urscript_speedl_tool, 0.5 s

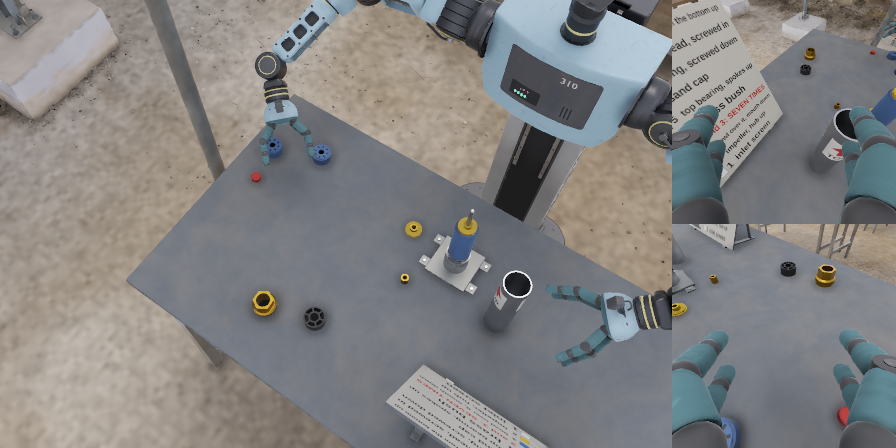R -159 1345 876, 17 50 -85, -98 0 -20, 98, tips 19 -57 131, 19 57 131, -19 57 131, -19 -57 131. L 385 1175 379, -86 50 2, 2 0 100, 112, tips 19 66 131, 19 -66 131, -19 -66 131, -19 66 131. Base. Camera 1477, -3 89 45, 100 3 0

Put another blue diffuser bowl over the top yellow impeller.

speedl(in_tool([-0.154, 0.065, -0.109, -0.54, 0.01, 0.31]), a=5) # right
rq_move(32) # right
set_thumb([0.000, 0.000, 0.000]) # right
set_index([0.000, 0.000, 0.000]) # right
set_middle([0.000, 0.000, 0.000]) # right
set_ring([0.000, 0.000, 0.000]) # right
speedl(in_tool([0.000, 0.000, 0.000, 0.00, 0.00, 0.00]), a=5) # left
rq_move(0) # left
set_thumb([0.000, 0.000, 0.000]) # left
set_index([0.000, 0.000, 0.000]) # left
set_middle([0.000, 0.000, 0.000]) # left
set_ring([0.000, 0.000, 0.000]) # left
set_base([0.000, 0.000, 0.000])
